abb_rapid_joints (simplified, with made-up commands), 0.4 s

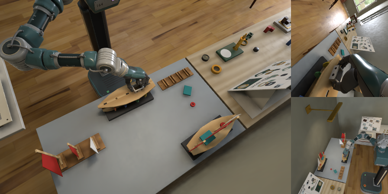R joints 77 52 -80 109 86 -50 -39, 542 -69 128, 37 -3 -93, 6 100 0, 44, tips 15 15 124, 24 75 125, 7 75 125, -10 42 56, -22 41 51. Torso joints 637. Base. Camera 874 -294 825, -34 29 -89, 55 83 6
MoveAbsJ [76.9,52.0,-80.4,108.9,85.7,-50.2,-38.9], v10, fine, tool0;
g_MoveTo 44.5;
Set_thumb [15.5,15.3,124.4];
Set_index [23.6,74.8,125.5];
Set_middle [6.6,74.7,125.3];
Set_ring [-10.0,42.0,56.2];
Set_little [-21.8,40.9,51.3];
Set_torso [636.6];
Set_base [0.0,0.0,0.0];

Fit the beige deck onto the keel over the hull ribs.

MoveAbsJ [76.6,51.9,-80.5,109.1,85.0,-49.9,-38.5], v10, fine, tool0;
g_MoveTo 30.0;
Set_thumb [17.0,39.2,119.5];
Set_index [22.5,63.1,123.4];
Set_middle [6.2,62.1,121.9];
Set_ring [-10.1,42.2,56.0];
Set_little [-21.0,40.1,52.1];
